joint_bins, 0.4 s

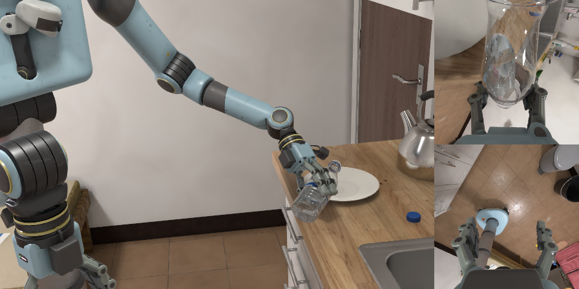R joints 29 0 86 0 -115 0, 516 -241 189, 0 0 -100, 0 -100 0, 104. L joints -1 35 70 91 -39 -147, 493 438 58, 72 -36 -59, 63 -1 78, 57. Torso joints 703. Camera 1047 -493 644, -63 68 -37, 75 66 -8

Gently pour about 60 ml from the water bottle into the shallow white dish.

128 128 128 128 128 128 255 131 128 121 143 123 120 129 128
